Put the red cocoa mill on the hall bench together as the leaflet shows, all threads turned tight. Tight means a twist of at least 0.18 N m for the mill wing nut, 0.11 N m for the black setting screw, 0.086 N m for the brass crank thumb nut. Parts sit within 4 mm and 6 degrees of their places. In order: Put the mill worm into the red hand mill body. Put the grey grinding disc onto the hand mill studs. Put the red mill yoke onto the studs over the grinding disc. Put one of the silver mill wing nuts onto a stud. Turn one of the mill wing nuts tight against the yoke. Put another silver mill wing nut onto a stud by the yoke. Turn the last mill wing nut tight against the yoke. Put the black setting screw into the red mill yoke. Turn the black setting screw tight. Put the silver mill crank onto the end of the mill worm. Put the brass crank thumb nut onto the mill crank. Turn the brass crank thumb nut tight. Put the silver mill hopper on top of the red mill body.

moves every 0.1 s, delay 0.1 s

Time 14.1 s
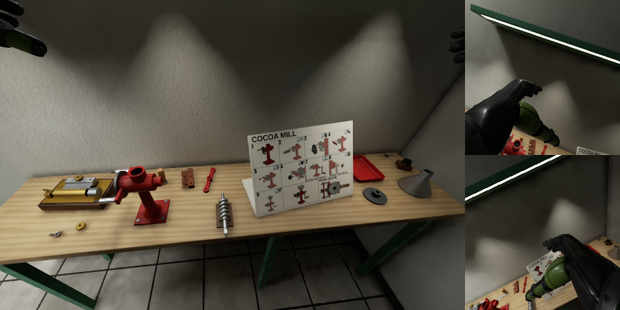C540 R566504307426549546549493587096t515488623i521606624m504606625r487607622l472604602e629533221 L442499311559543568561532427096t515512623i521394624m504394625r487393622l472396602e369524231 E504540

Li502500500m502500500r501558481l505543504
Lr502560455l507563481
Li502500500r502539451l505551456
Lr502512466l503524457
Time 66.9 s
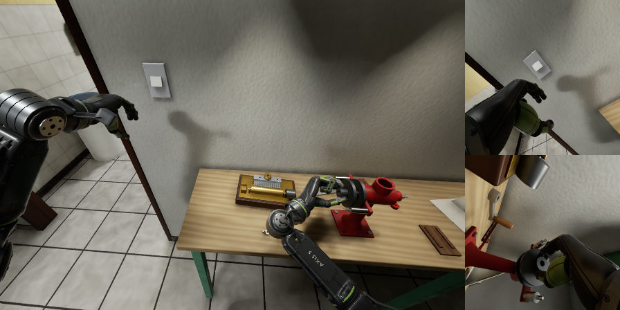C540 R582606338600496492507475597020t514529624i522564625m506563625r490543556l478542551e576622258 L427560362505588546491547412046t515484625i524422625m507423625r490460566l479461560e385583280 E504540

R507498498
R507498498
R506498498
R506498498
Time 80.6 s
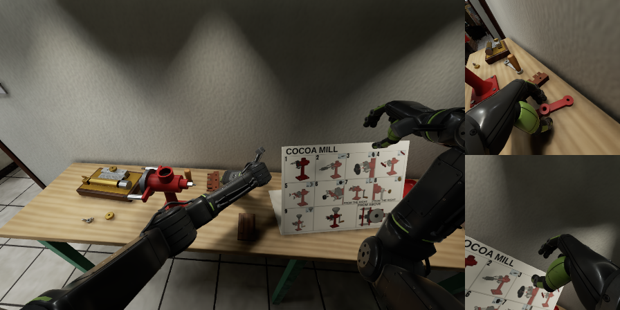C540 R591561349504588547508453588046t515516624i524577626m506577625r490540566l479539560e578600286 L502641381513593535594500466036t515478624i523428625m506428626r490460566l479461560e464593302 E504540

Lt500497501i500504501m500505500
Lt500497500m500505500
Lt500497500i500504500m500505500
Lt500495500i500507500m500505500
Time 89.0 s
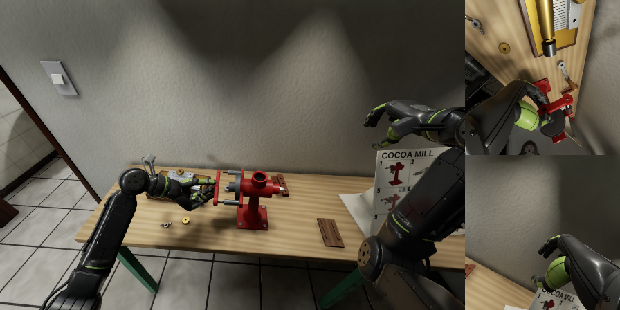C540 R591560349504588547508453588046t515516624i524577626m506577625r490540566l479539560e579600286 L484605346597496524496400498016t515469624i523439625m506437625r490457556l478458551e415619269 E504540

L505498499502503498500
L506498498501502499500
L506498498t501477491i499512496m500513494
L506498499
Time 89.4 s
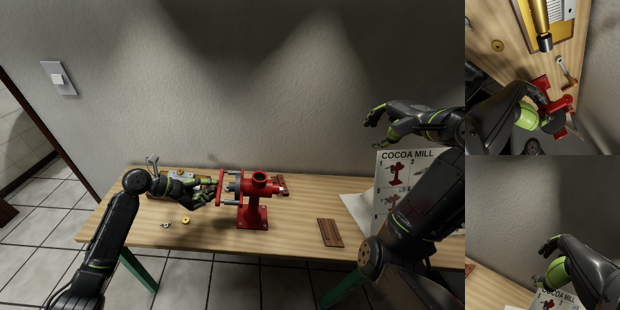C540 R591560349504588547508453588046t515516624i524577626m506577625r490540566l479539560e579600286 L486605345598492520493400496016t515469624i523439625m506437625r490457556l478458551e417619269 E504540

L506499499
L505499498
L505499498
L506499499
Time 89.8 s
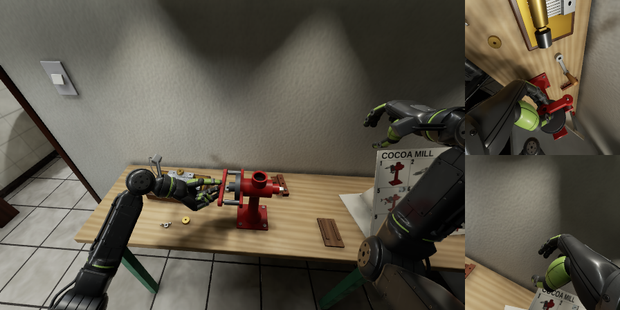C540 R591560349504588547508453588046t515516624i524577626m506577625r490540566l479539560e579600286 L488604345598492520493400496015t516469624i524439625m506438625r490457556l478458551e418619270 E504540

L506499499501500500500
L505499498
L505499498
L505498498
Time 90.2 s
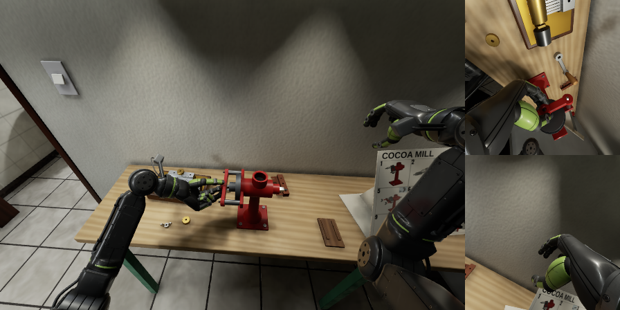C540 R591560349504588547508453588046t515516624i524577626m506577625r490540566l479539560e579600286 L490604345598492521493400495015t516469624i524439625m506438625r490457556l478458551e419620270 E504540

hold
hold
L501499499
hold
hold
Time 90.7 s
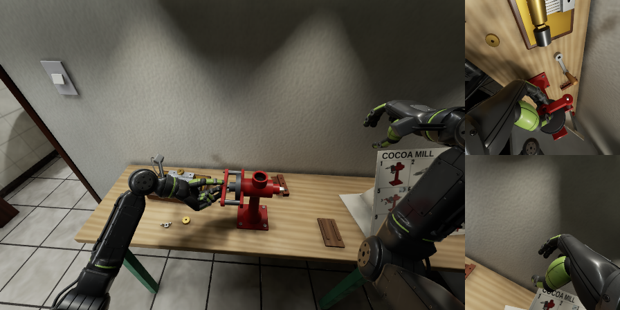C540 R591560349504588547508453588046t515516624i524577626m506577625r490540566l479539560e579600286 L490604345598492520493400495015t516469624i524440625m506438625r490457556l478458551e419620270 E504540

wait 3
L501499498t501485495i498507498m500508497
L500499498t500496499i500502499m500502499
Lt500501500i500499500m500499500
Lt500503500i500496500m500497500
Lt500506500i500492500m500494500r500500501l500500501
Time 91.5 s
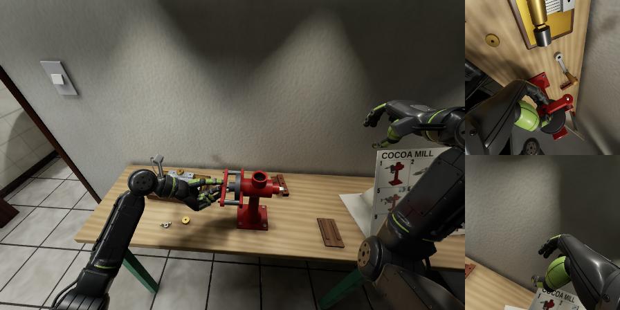C540 R591560349504588547508453588046t515516624i524577626m506577625r490540566l479539560e579600286 L489604345598492520493400495018t516471624i525439625m506437625r490457556l478458551e419620270 E504540

L498499499t499511500i500487500m500488500r500500503l500502504
L487499500t499509500i499490500m500490500r500501504l501503504
L475500500500500499500t500505500m500495500r500502507l500501504
L468501498i499499500r500501504l500500502
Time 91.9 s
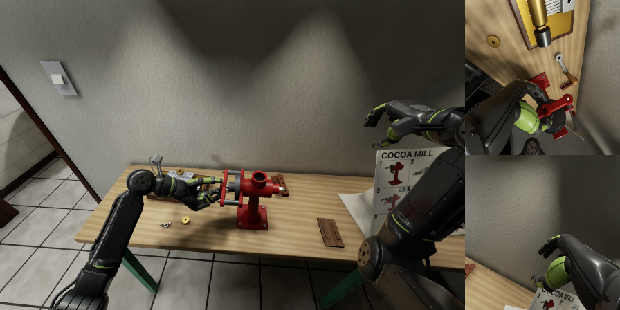C540 R591560349504588547508453588046t515516624i524577626m506577625r490540566l479539560e579600286 L487604345598492520493400495038t515480624i525427625m506426625r490458559l478460554e417619270 E504540

L469501496r500499503l500500502
L481500496r500500502
Lr500500502l501500502
hold
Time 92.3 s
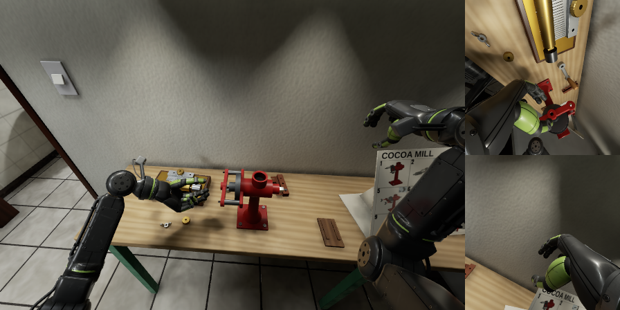C540 R591560349504588547508453588046t515516624i524577626m506577625r490540566l479539560e579600286 L476605345598491520492400495040t515481624i524426625m506426625r490458563l478460556e412618266 E504540

Lr500500502l501500502
hold
Lt500503501i500495501m500504498l500500501
Lt499513502i497485502m499519487r500501500
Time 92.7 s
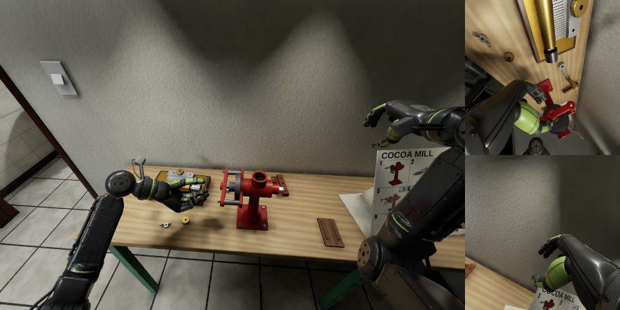C540 R591560349504588547508453588046t515516624i524577626m506577625r490540566l479539560e579600286 L476605345598491520492400495040t515481624i524426625m506426625r490459566l479461559e411618266 E504540

Lt499523501i495477501m499527471
Lt500526498i493476498m500525456
Lt501519497i494483497m501513467l501500501
Lm501504480
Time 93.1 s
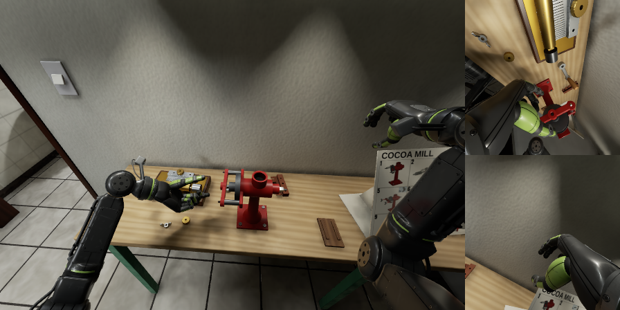C540 R591560349504588547508453588046t515516624i524577626m506577625r490540566l479539560e579600286 L476605345598491520492400495059t514502626i519403626m505453596r490460566l478460559e411618266 E504540

Lm500500492
hold
L499500499500501501500t500495501i500505501
L495501498503504505500t500489501i500512501
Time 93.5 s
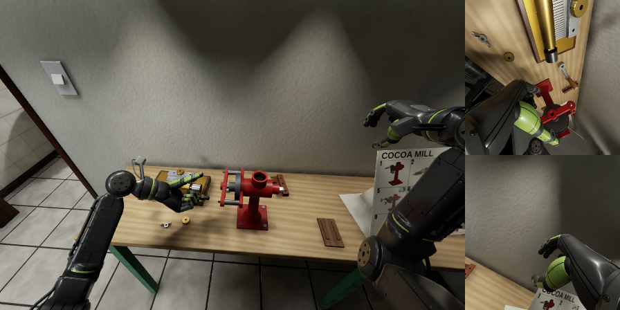C540 R591560349504588547508453588046t515516624i524577626m506577625r490540566l479539560e579600286 L476605345598491520492400495071t515512623i515396624m506456575r490460566l479461560e411618266 E504540

L490502497507507510500t500485501i500512501
L485503497511510514500t500487500
L483504496514513517500t500488500i500508499
L482505496515514518500t499487500i499510500
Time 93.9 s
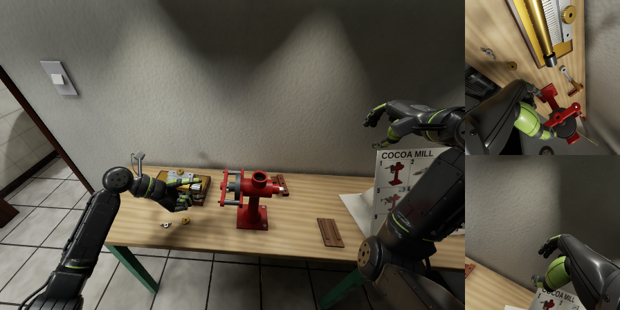C540 R591560349504588547508453588046t515516624i524577626m506577625r490540566l479539560e579600286 L472607343599503510505401486050t516497624i515409626m506456574r490460566l479461560e407615268 E504540

L482504496515514519500t500487500i500510500
L483504495515514519500t500489500i500511500
L483505495514514519500t500491500i500511500
L483505495514513519500t500492500i500512500
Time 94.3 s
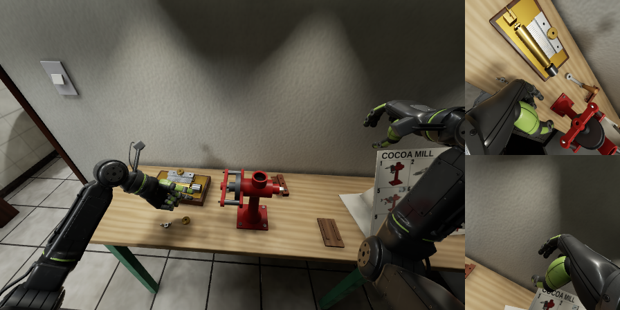C540 R591560349504588547508453588046t515516624i524577626m506577625r490540566l479539560e579600286 L464611341595531493526412461029t515483624i515421626m506456574r490460566l479461560e399609270 E504540

L484505494515513519500t500500499i500504499
L484504494515514519500t501490498i501512497m500500498r500500498l500500498
L484505494514514518500t500500499i500503500m500500501r500500501l500501500
L485505494514513518500t501491498i501511498m500500499r500500499l500500499
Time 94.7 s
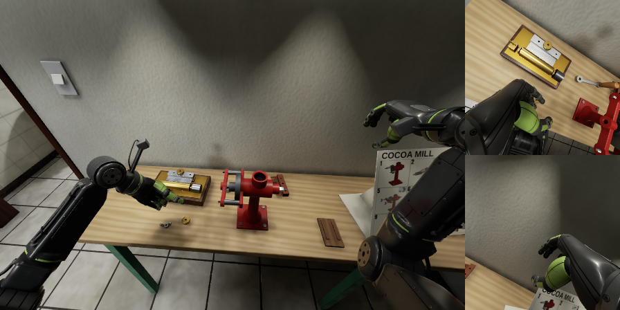C540 R591560349504588547508453588046t515516624i524577626m506577625r490540566l479539560e579600286 L456614339580559485538433436018t515477624i516432625m506456574r490460566l479460559e392603269 E504540

L485505494515513519500t499501501i499497501m500500501r500500501l500500501
L485505493515513519500t500495500i500505499r500500499l501500500
L484506493515514519500t499502501i499494501m500500501r500500501l500500501
L484507493514514519500t500502501
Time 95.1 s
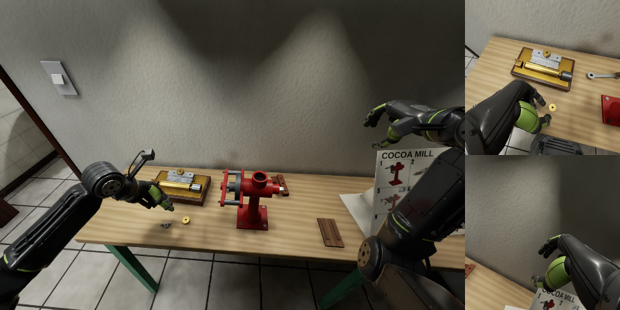C540 R591560349504588547508453588046t515516624i524577626m506577625r490540566l479539560e579600286 L448618337557581488538461416011t515472624i516436625m506456574r490460565l479461559e386598265 E504540

L485507493514513519500
L486511493514513518500
L488516493514512517500
L495520495509508511500
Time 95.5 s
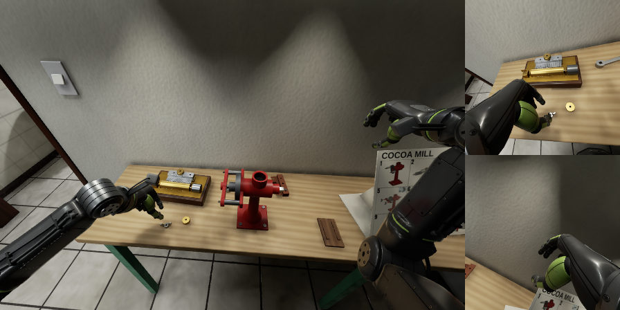C540 R591560349504588547508453588046t515516624i524577626m506577625r490540566l479539560e579600286 L441623335530595498526490404014t515474624i515433625m506456574r490460566l478461560e379593259 E504540

L501519498
L502512499
L501503499500500500500
L501500499
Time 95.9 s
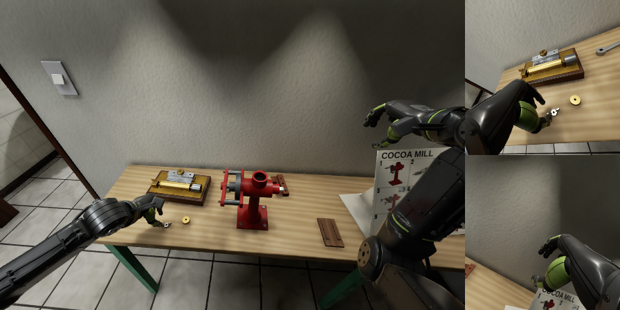C540 R591560349504588547508453588046t515516624i524577626m506577625r490540566l479539560e579600286 L439631334521598504519500402015t515474624i515433625m506456574r490460566l478461560e379594254 E504540

hold
L501500499500499500500
L500505497500495500500
L500510495500491500500
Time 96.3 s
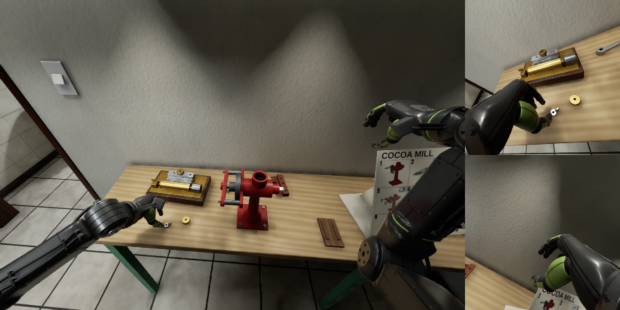C540 R591560349504588547508453588046t515516624i524577626m506577625r490540566l479539560e579600286 L439631334520598504520500402015t515474624i515433625m506456574r490460566l478461560e379595254 E504540

L499513495500491500500
L499514497500493500500
L497514500
L497512502
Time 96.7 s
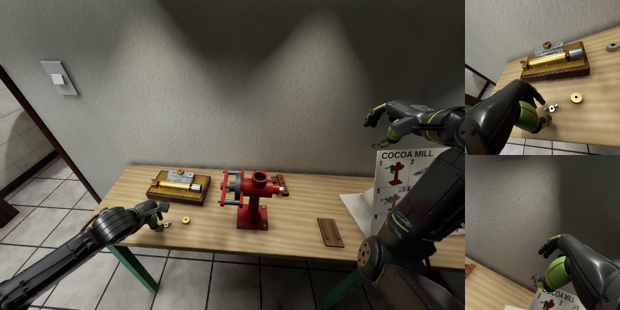C540 R591560349504588547508453588046t515516624i524577626m506577625r490540566l479539560e579600286 L439637333520598506531500405015t515474624i515433625m506456574r490460566l478461560e382599252 E504540

L498507501
hold
hold
hold
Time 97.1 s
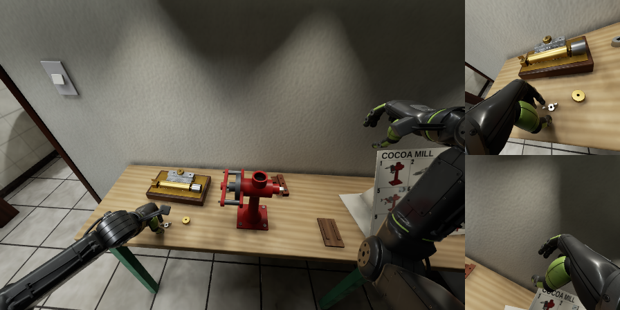C540 R591560349504588547508453588046t515516624i524577626m506577625r490540566l479539560e579600286 L438641334520598507532500405015t515474624i515433625m506456574r490460566l478461560e382600251 E504540

hold
hold
L499499499
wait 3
Lt500494500i500503500
L501498500500500501500
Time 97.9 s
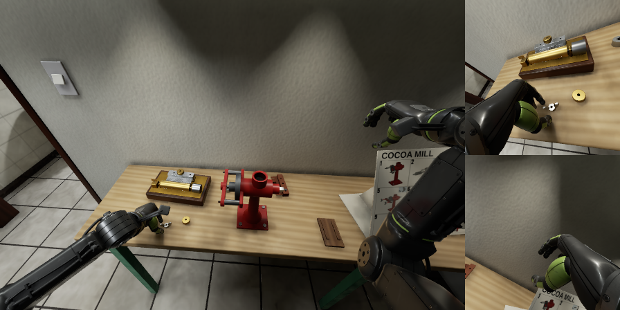C540 R591560349504588547508453588046t515516624i524577626m506577625r490540566l479539560e579600286 L438641334520598507532500405013t515473624i515433625m506456574r490460566l478461560e382600251 E504540

Lt500494500i500504500
Lt500495500i500504500
Lt500496500
Lt500496500i500504500
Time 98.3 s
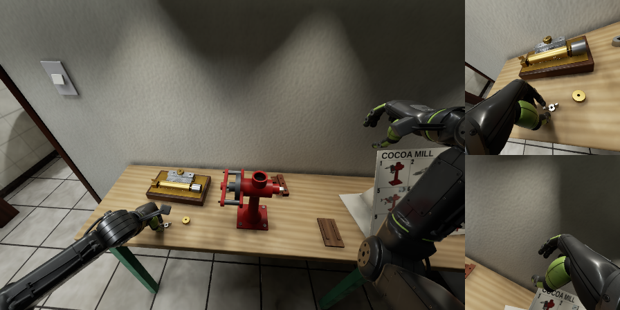C540 R591560349504588547508453588046t515516624i524577626m506577625r490540566l479539560e579600286 L438640334519598506532500405005t515467625i515437625m506456574r490460566l478461560e383600252 E504540

Lt499495500i500504500
Li500504500
Lt500495500i501504500
Lt500495500i500504500
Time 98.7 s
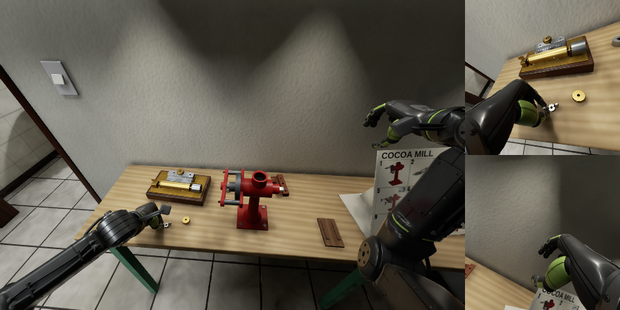C540 R591560349504588547508453588046t515516624i524577626m506577625r490540566l479539560e579600286 L438640334519598506532500405000t515462625i516442625m506456574r490460566l478461560e383600252 E504540

Li500504500
Lt500498499i500501499
Lt501492497i501507497m500500499r500500499l501500499
Lt502487495i502512495m500500497r500500497l501500497
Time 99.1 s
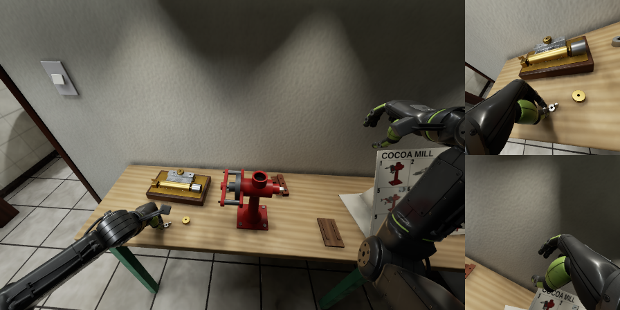C540 R591560349504588547508453588046t515516624i524577626m506577625r490540566l479539560e579600286 L438640334519598506532500405000t515460625i516443625m506456574r490460566l478461560e383600252 E504540

Lt502484494i503515495
Lm500500497r500500497
Lm500500497r500500497l501500497
Lm500500497
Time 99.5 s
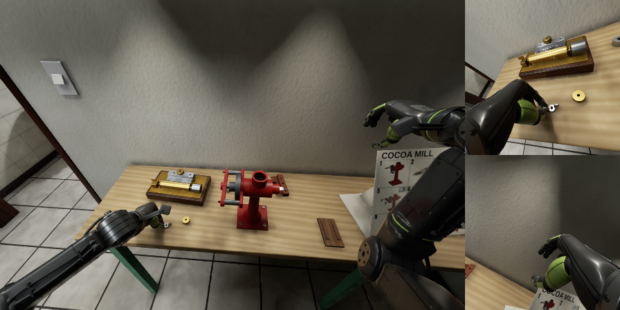C540 R591560349504588547508453588046t515516624i524577626m506577625r490540566l479539560e579600286 L438640334519598506532500405000t515458624i517445625m506456571r490460563l479461557e383600252 E504540

Li501514494m500500497r500500497
L500497499m500500497r500500497l500500498
L501486499500499498500
L504474500498498494500m500500497r500499497l500500498
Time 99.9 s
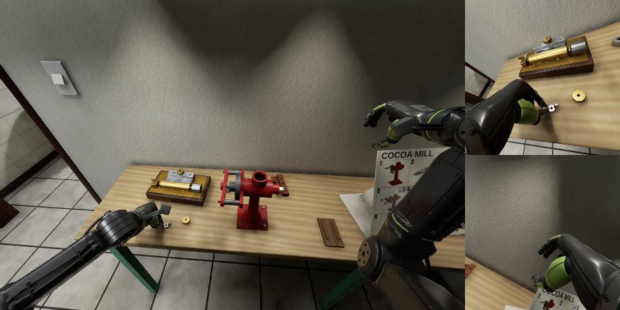C540 R591560349504588547508453588046t515516624i524577626m506577625r490540566l479539560e579600286 L438640334520598506532500405000t514458624i516445625m506456567r490460559l479461554e383600252 E504540

L510472499494495486500
L516476498491493478500
L519481498490492474500t503485494m500499498r499499499l500499499
L519484498490491473500
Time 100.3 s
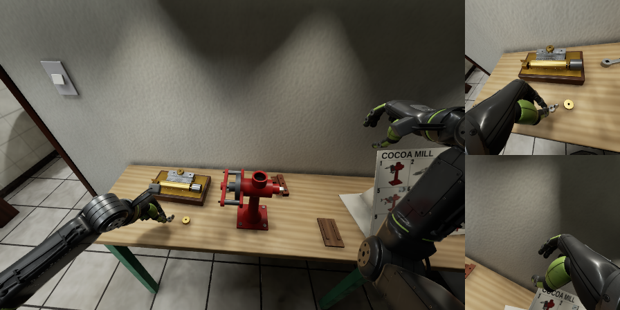C540 R591560349504588547508453588046t515516624i524577626m506577625r490540566l479539560e579600286 L444629333543590499537482409000t514458624i516445625m506456565r490460557l479461552e382599254 E504540

L520485497490491473500
L520485497490492473500m500500499r500498499l500499499
L520486496490492473500
L520487496490491474500
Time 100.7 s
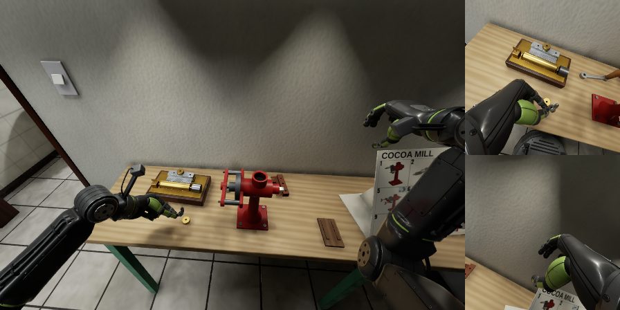C540 R591560349504588547508453588046t515516624i524577626m506577625r490540566l479539560e579600286 L454621332575565494535453419000t515458624i516445625m506455563r490458556l478459551e385603253 E504540

L520487496490491474500
L521487496490492474500
L522487496490492473500
L522488495490491474500
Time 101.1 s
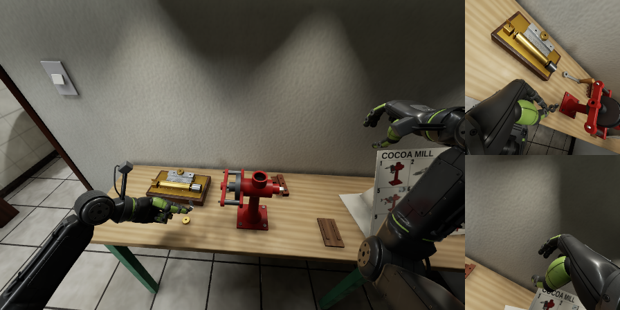C540 R591560349504588547508453588046t515516624i524577626m506577625r490540566l479539560e579600286 L464614331595530497520429432000t515458624i516445625m506455563r490457556l478459551e391610250 E504540

L525487495490491474500
L528488495491492475500
L527492496494495483500
L524495496498498493500
